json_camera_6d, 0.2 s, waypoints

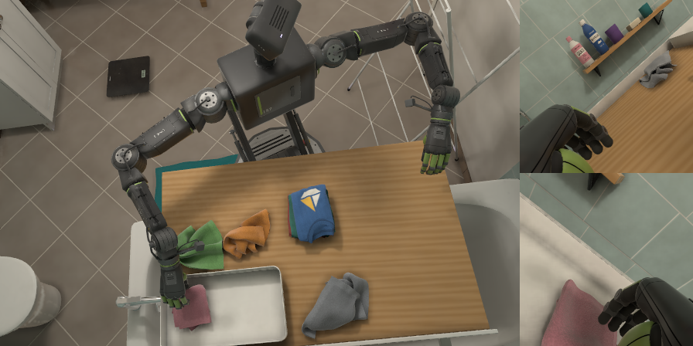R -239 389 1306, 12 53 84, 6 84 -54, 33, tips 15 23 124, 21 71 125, 4 71 125, -12 71 122, -28 73 109. L 536 -28 1317, 0 73 68, 24 -66 71, 45, tips 15 -17 124, 21 -77 125, 4 -77 125, -12 -77 122, -27 -79 110. Base. Camera 2248, -11 -37 -92
{"right": {"position": [-0.239, 0.389, 1.306], "rotation": [0.991, -0.113, -0.073, 0.056, 0.837, -0.544], "gripper": 0.033, "thumb": [0.015, 0.023, 0.124], "index": [0.021, 0.071, 0.125], "middle": [0.004, 0.071, 0.125], "ring": [-0.012, 0.071, 0.122], "little": [-0.028, 0.073, 0.109]}, "left": {"position": [0.536, -0.028, 1.317], "rotation": [-0.970, -0.166, 0.177, 0.243, -0.661, 0.711], "gripper": 0.045, "thumb": [0.015, -0.017, 0.124], "index": [0.021, -0.077, 0.125], "middle": [0.004, -0.077, 0.125], "ring": [-0.012, -0.077, 0.122], "little": [-0.027, -0.079, 0.110]}, "base": [0.000, 0.000, 0.000]}

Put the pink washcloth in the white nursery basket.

{"right": {"position": [-0.238, 0.374, 1.284], "rotation": [0.991, -0.114, -0.076, 0.065, 0.877, -0.476], "gripper": 0.033, "thumb": [0.015, 0.023, 0.124], "index": [0.021, 0.071, 0.125], "middle": [0.004, 0.071, 0.125], "ring": [-0.012, 0.071, 0.122], "little": [-0.028, 0.073, 0.109]}, "left": {"position": [0.536, -0.028, 1.317], "rotation": [-0.970, -0.167, 0.176, 0.242, -0.660, 0.711], "gripper": 0.045, "thumb": [0.015, -0.017, 0.124], "index": [0.021, -0.078, 0.126], "middle": [0.004, -0.077, 0.124], "ring": [-0.013, -0.078, 0.121], "little": [-0.027, -0.079, 0.110]}, "base": [0.000, 0.000, 0.000]}
